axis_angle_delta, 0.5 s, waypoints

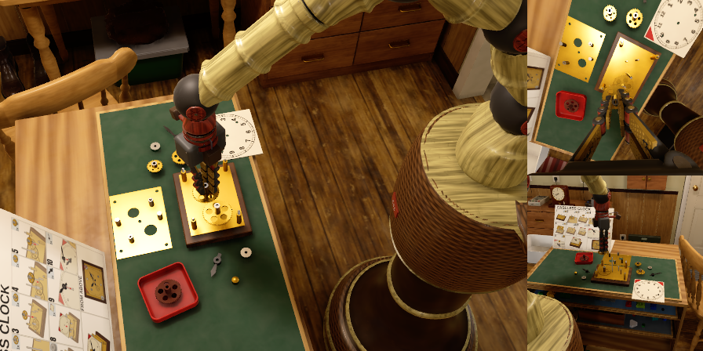R 654 33 190, 1 1 -100, -76 -65 -1, 10. Base. Camera 556 718 1220, -3 -57 -82, -100 1 3

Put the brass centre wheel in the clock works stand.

position: -0.4 -5.4 0.0; rotation: -0.80 0.59 -0.06 0.3; gripper: 0.0
base: 0.0 -0.1 0.0
